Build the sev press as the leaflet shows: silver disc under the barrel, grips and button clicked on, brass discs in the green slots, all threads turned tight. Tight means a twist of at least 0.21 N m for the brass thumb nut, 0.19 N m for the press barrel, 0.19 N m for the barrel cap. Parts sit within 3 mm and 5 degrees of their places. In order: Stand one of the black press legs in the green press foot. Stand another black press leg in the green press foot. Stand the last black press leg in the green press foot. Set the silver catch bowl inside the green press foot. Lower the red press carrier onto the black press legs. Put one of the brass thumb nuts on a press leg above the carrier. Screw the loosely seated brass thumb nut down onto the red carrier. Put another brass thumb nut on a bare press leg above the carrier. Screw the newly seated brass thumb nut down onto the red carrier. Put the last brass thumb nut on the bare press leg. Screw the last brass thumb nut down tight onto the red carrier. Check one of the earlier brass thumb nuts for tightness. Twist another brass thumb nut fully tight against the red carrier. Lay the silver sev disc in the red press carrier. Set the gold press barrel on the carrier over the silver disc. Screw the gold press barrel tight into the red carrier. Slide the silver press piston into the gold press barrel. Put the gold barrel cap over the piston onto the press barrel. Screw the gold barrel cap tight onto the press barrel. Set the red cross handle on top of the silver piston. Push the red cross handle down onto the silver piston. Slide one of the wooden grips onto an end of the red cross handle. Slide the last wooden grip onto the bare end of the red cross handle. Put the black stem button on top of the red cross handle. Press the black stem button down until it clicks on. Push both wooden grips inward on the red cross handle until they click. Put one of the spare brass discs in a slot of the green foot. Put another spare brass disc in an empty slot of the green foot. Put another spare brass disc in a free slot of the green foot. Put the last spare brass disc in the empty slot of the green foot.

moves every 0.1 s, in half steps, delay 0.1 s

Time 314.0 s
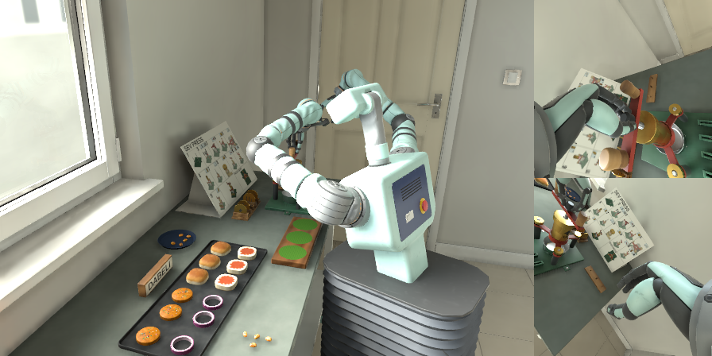C521 R568613710500600500400500500033t512516604i518562606m503562605e641608676 L531628653499600503549503413013t513475604i518450605m503448605e499604573

L500496497
Lt501487496i499508497m500504498
Lt500496499i500503499m500501499
Lt500501500i500499500m500499500
Lt500501500i500499500m500499500
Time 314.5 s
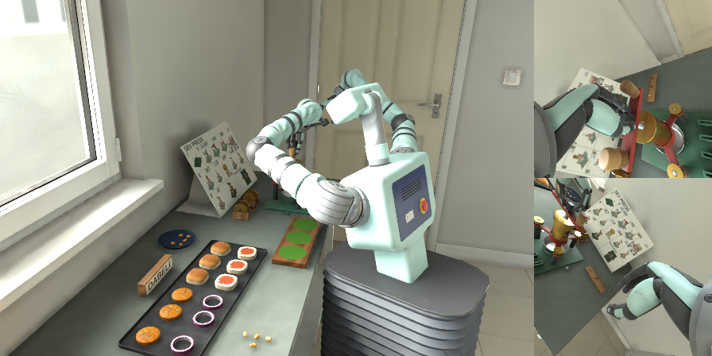C521 R568613710500600500400500500033t512516604i518562606m503562605e641608676 L531628653499600503549503413015t513476605i518449605m503448605e499604573

Lt500501500i500498500m500498500
Lt500502500i500498500m500498500
Lt500505500i500493500m500494500
Lt500506500i500493500m500493500
